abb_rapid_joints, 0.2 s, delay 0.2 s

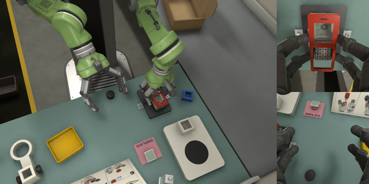R joints -25 -40 66 83 17 -77 118, 517 -11 164, 66 23 -72, 33 -94 0, 90, tips 18 -53 146, 18 53 146, -18 53 146, -18 -53 146. L joints -4 -5 40 74 54 -140 156, 493 168 75, 0 0 -100, 13 -99 0, 39, tips 18 28 146, 18 -28 146, -18 -28 146, -18 28 146. Torso joints 708. Base. Camera 843 -41 792, -45 18 -88, 29 96 5
T_ROB_R: MoveAbsJ [-25.5,-39.9,65.9,82.9,16.7,-76.6,118.2], vmax, fine, tool0;
T_ROB_R: g_MoveTo 90.4;
T_ROB_R: Set_thumb [18.4,-52.9,146.4];
T_ROB_R: Set_index [18.4,53.4,146.2];
T_ROB_R: Set_middle [-18.4,53.4,146.2];
T_ROB_R: Set_ring [-18.4,-53.4,146.2];
T_ROB_L: MoveAbsJ [-4.0,-5.0,40.3,74.0,54.4,-140.4,155.6], vmax, fine, tool0;
T_ROB_L: g_MoveTo 39.4;
T_ROB_L: Set_thumb [18.4,27.8,146.1];
T_ROB_L: Set_index [18.4,-27.6,146.2];
T_ROB_L: Set_middle [-18.4,-27.7,146.2];
T_ROB_L: Set_ring [-18.4,27.8,146.0];
Set_torso [708.4];
Set_base [0.0,0.0,0.0];

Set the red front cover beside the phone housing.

T_ROB_R: MoveAbsJ [-25.5,-40.0,66.0,83.0,16.6,-76.6,118.2], vmax, fine, tool0;
T_ROB_R: g_MoveTo 90.5;
T_ROB_R: Set_thumb [18.4,-53.0,146.3];
T_ROB_R: Set_index [18.4,53.5,146.1];
T_ROB_R: Set_middle [-18.4,53.5,146.1];
T_ROB_R: Set_ring [-18.4,-53.5,146.1];
T_ROB_L: MoveAbsJ [1.3,-12.1,43.0,79.5,55.8,-142.3,151.7], vmax, fine, tool0;
T_ROB_L: g_MoveTo 24.9;
T_ROB_L: Set_thumb [18.4,2.8,135.7];
T_ROB_L: Set_index [18.4,6.9,130.8];
T_ROB_L: Set_middle [-18.4,7.7,130.8];
T_ROB_L: Set_ring [-18.4,-7.5,130.8];
Set_base [0.1,0.0,0.0];
